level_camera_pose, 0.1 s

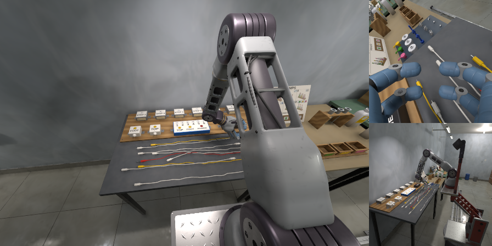R 347 555 482, 85 52 -10, -36 44 -82, 22, tips 18 -19 131, 18 19 130, -18 19 130, -18 -19 130. Base. Head -6 45. Camera 692, 0 70 71, 100 0 0
R587639371585552490464544418022t500500500i500500500m500500500r500500500 B500500500 E500500

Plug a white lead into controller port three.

R582644377586551499484525405022i500501500m500501500r500499500
